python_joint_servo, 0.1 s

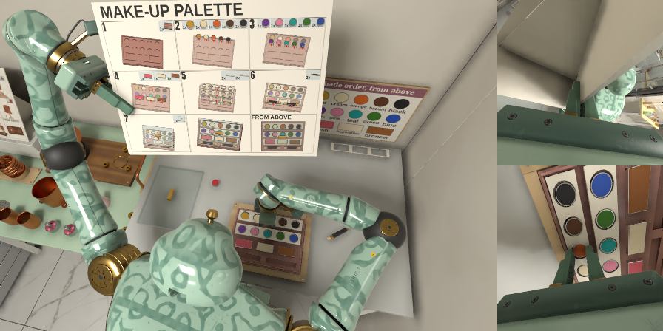R joints 116 24 -94 117 -114 104 -41, 442 -55 34, 0 0 -100, -99 -16 0, 20. L joints 140 45 -52 65 -97 151 -49, 408 248 496, -9 -80 -59, -83 -27 49, 3. Torso joints 208. Base. Camera 118 -154 935, 47 22 -86, 35 -93 -5
right.servo_j([2.025, 0.421, -1.637, 2.034, -1.988, 1.824, -0.707])
right.gripper.move(0.020)
left.servo_j([2.451, 0.792, -0.913, 1.134, -1.686, 2.637, -0.848])
left.gripper.move(0.003)
torso.move(0.208)
base.move(0.000, 0.000, 0.000)

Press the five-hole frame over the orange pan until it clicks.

right.servo_j([2.020, 0.422, -1.639, 2.041, -1.989, 1.822, -0.699])
left.servo_j([2.442, 0.794, -0.896, 1.135, -1.677, 2.621, -0.836])
left.gripper.move(0.000)
